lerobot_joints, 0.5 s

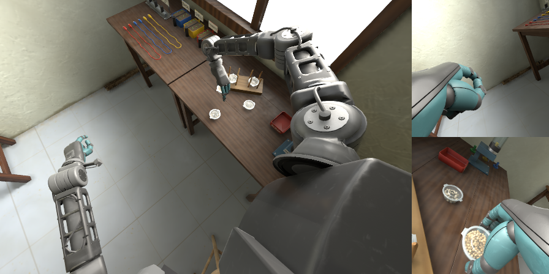R joints 56 72 -82 65 -75 97 22, 367 -577 83, 2 0 -100, -85 53 -2, 50, tips 16 11 125, 21 79 126, 4 75 126, -13 112 120. L joints 46 13 -49 65 30 -37 19, 719 22 126, 25 -21 -95, -88 35 -31, 0, tips 33 -78 95, 29 -110 122, 6 -40 64, -10 -38 59. Torso joints 409. Base. Camera 186 -49 767, 17 -32 -93, -88 -47 0
{"right_j1.pos": 56.2, "right_j2.pos": 71.9, "right_j3.pos": -81.6, "right_j4.pos": 65.4, "right_j5.pos": -75.0, "right_j6.pos": 97.4, "right_j7.pos": 21.8, "right_grip.pos": 53, "right_thumb_x.pos": 16.1, "right_thumb_y.pos": 11.4, "right_thumb_z.pos": 124.9, "right_index_x.pos": 20.9, "right_index_y.pos": 78.9, "right_index_z.pos": 126.0, "right_middle_x.pos": 4.3, "right_middle_y.pos": 74.9, "right_middle_z.pos": 125.7, "right_ring_x.pos": -12.8, "right_ring_y.pos": 112.4, "right_ring_z.pos": 119.9, "left_j1.pos": 45.8, "left_j2.pos": 12.9, "left_j3.pos": -49.3, "left_j4.pos": 64.6, "left_j5.pos": 30.0, "left_j6.pos": -36.8, "left_j7.pos": 19.5, "left_grip.pos": 0, "left_thumb_x.pos": 32.8, "left_thumb_y.pos": -78.4, "left_thumb_z.pos": 94.8, "left_index_x.pos": 28.8, "left_index_y.pos": -109.6, "left_index_z.pos": 121.5, "left_middle_x.pos": 5.6, "left_middle_y.pos": -40.2, "left_middle_z.pos": 64.0, "left_ring_x.pos": -9.9, "left_ring_y.pos": -37.5, "left_ring_z.pos": 58.6, "t1.pos": 408.8, "forward.pos": 0.0, "left.pos": 0.0, "turn_left.pos": 0.0}

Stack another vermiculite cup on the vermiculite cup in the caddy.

{"right_j1.pos": 52.9, "right_j2.pos": 82.9, "right_j3.pos": -78.2, "right_j4.pos": 64.8, "right_j5.pos": -58.5, "right_j6.pos": 93.6, "right_j7.pos": 38.1, "right_grip.pos": 50, "right_thumb_x.pos": 16.0, "right_thumb_y.pos": 14.1, "right_thumb_z.pos": 124.9, "right_index_x.pos": 20.5, "right_index_y.pos": 77.3, "right_index_z.pos": 125.9, "right_middle_x.pos": 4.3, "right_middle_y.pos": 74.8, "right_middle_z.pos": 125.7, "right_ring_x.pos": -12.7, "right_ring_y.pos": 111.6, "right_ring_z.pos": 119.9, "left_j1.pos": 45.8, "left_j2.pos": 12.9, "left_j3.pos": -49.3, "left_j4.pos": 64.5, "left_j5.pos": 29.9, "left_j6.pos": -36.8, "left_j7.pos": 19.5, "left_grip.pos": 0, "left_thumb_x.pos": 32.1, "left_thumb_y.pos": -78.8, "left_thumb_z.pos": 95.0, "left_index_x.pos": 28.8, "left_index_y.pos": -109.3, "left_index_z.pos": 121.7, "left_middle_x.pos": 5.6, "left_middle_y.pos": -39.9, "left_middle_z.pos": 63.9, "left_ring_x.pos": -9.9, "left_ring_y.pos": -37.5, "left_ring_z.pos": 59.3, "t1.pos": 408.7, "forward.pos": -0.1, "left.pos": -0.2, "turn_left.pos": 0.0}
